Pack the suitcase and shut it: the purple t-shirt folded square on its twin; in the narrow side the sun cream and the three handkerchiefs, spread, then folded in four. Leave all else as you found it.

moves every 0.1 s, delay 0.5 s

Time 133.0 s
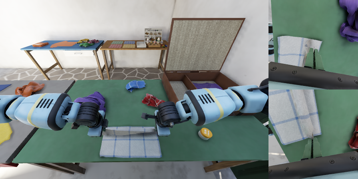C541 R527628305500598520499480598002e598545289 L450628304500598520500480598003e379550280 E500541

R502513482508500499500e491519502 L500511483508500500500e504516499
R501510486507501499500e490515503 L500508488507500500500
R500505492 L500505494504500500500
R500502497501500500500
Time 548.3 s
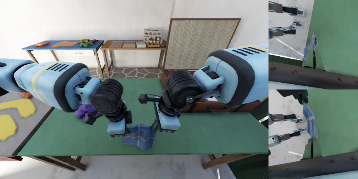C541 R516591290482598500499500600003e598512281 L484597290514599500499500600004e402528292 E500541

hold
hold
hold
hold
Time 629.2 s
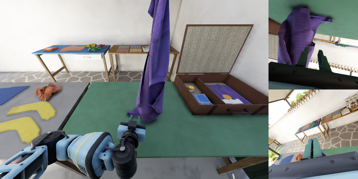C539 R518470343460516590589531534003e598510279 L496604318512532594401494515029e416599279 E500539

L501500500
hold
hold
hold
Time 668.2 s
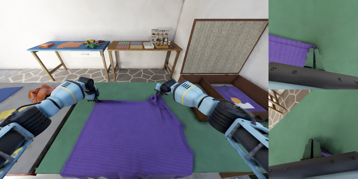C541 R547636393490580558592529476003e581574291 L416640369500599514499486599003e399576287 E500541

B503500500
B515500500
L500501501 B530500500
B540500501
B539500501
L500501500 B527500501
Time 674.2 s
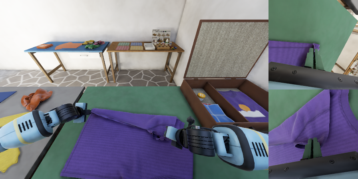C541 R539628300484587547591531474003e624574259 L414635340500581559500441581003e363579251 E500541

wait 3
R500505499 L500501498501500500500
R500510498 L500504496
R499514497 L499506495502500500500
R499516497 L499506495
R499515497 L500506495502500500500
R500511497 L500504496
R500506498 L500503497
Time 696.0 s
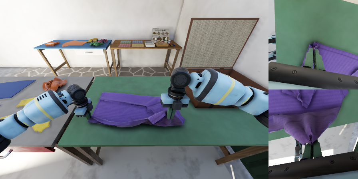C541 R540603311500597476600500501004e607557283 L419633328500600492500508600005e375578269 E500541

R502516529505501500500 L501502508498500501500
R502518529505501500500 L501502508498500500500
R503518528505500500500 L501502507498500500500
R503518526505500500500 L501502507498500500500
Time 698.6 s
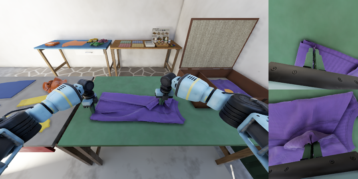C541 R545631355500600501600500500004e588566292 L420637342500598478500522598005e392578282 E500541

hold
hold
R500501500500500500506
R500502500500500500514 L500500500500500500511
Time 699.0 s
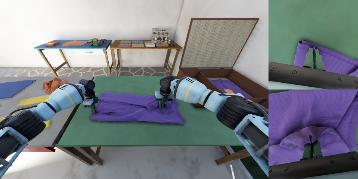C541 R545636352500600493600500500004e587568292 L419639343500597476500524597005e394578284 E500541

R500502501
R500501501500500500508 L500500500500500500511
R500501501
R500502502
R500502506505500500500 L500500503503500500500
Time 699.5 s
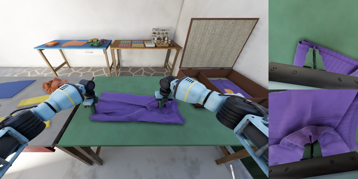C541 R545636352500600493600500500006e586568292 L419639343500597476500524597005e395578284 E500541

R501501511510500500500 L500500506506500500500
R502501517513500500500 L500500509507500500500
R502502522513501500500 L500501512507500500500
R502502525513501500500 L500501515507500500500
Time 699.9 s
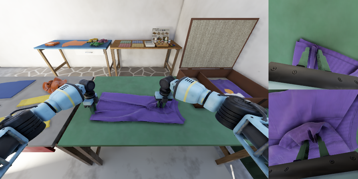C541 R545636352500600493600500500026e586568292 L419639343500597476500524597024e395578284 E500541

R502501527513500500500 L500501516508500500500e500496502
R502500527513500500500 L500501516508500500500e499496501
R502501524513500500500 L500501514507500500500
R501502517513500500500 L500501510507500500500
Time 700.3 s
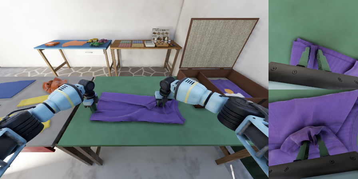C541 R545637357500600506600500501026e588569291 L419639345500599483500517599024e393578283 E500541

R500498511512501500508e509499497 L500498507508500500509
R498490503505503501500 L497491502506500500500
R493480497498505502510 L495482498504500500512
R488467492495507503500 L491470497503500500500
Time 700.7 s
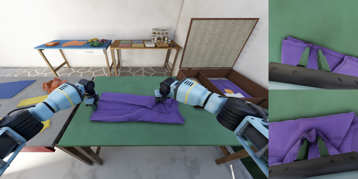C541 R546638368500597525600500500026e587570291 L419640352500600494500506600024e393577284 E500541

R486461488494507502508 L489464495503500500509
R487460489494507502500 L489463495503500499500
R488468490493507503500 L491470495502500500500
R493483494 L495484497501500500500
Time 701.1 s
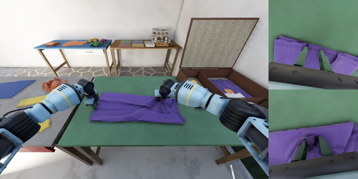C541 R546637373500592539600500499034e589569290 L419639355500600503500497600033e390577282 E500541

R498494498
L500500500
hold
hold
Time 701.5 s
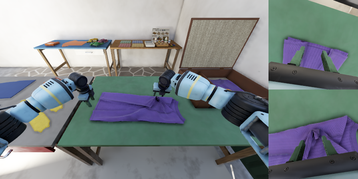C541 R540620369500595531599504487051e589562292 L415624353500600509500491600051e382572278 E500541

hold
R494501498 L506501494499492500500
R488502496499499499500 L512501488499485499500
R482503495 L516501483499482498500
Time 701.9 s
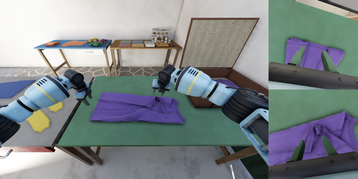C541 R539616367500596527599505484051e588560293 L414620352500599510500490599051e380571277 E500541

R480502494499499500500 L517501479498482498500
R476503492499499500500e487499504 L521502475498482499500e497504496
R474504492499499500497e485499505 L524502473498482499500
R471503492499498500497 L526503471498482498500
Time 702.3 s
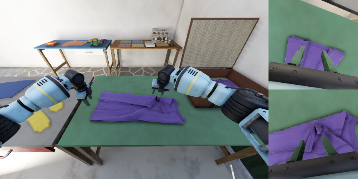C541 R538616367500596528599505484051e588560293 L415620351500600510495490599051e381571277 E500541

R470504491 L527503470498482498500
R469504490499499499500 L529502468498482498500
R468504490499499499500 L530502467497482498497
R467504490499499500500 L530502466497482498500
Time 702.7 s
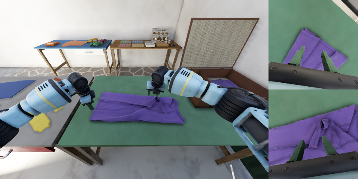C541 R527617364500597526599504486051e583561295 L424620341499600508465493593051e379573275 E500541

R467504490499499500500 L530502466498482498500
R468504490 L530503467498482498500
R468504490499498500500 L530502467498482498500e511510502
R469504490 L529502468498482498500e509503505
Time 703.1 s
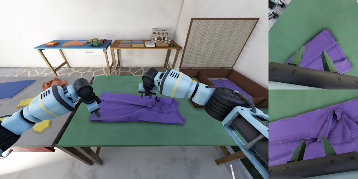C541 R516619361500597525599503487048e574562297 L435621329500600506444495583051e380577273 E500541

R470503491 L527502469498482498500e510503506
R472504492499499500500 L525502472497482499500e511505505
R474503493499498499500 L524502474497482498500e511502507
R477502493 L521501477498482498500e509501506
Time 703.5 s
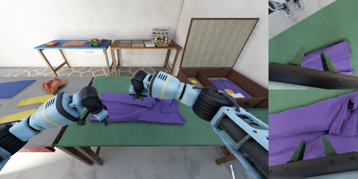C541 R500621356500597523599503489048e564563298 L450623313502600503422500562048e383583273 E500541

R480503493499499500500 L518502479498482498500e509502505
R484501495 L515500484498482498500e507499505
R488502496499499500500 L512501487498484499500e506501503
R493501498 L506501493499490499500
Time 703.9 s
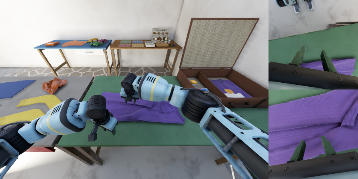C541 R487622352500598522600502491048e553564298 L462624300504600501408503539048e388586275 E500541

hold
hold
hold
B501500500
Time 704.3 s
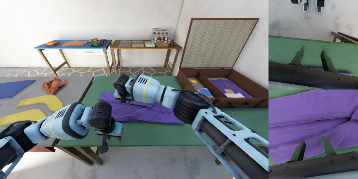C541 R480623350500598521600502492048e545564297 L468624292506600500401506515048e391586278 E500541

B504504500
B510511500
B516519500
B522525500
B526529500
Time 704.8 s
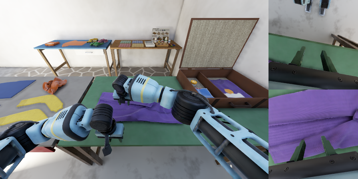C541 R478624349500598520600501493048e543564297 L470625291507600500400507507048e392586278 E500541

B528531499
B527531499
B524529500
B521524500
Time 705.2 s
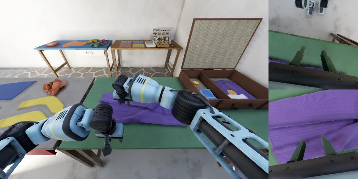C541 R478623349500598521600502493048e544564296 L470625291507600500400507507048e393586277 E500541

B515517500
B508509500
hold
hold
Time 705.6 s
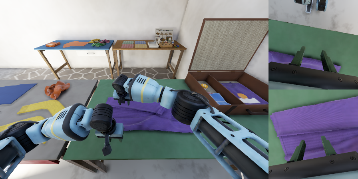C541 R478624349500598520600501493048e545564295 L470625290507600500400507507048e394586276 E500541

B500500500
B502502500
B503503500
B504504500
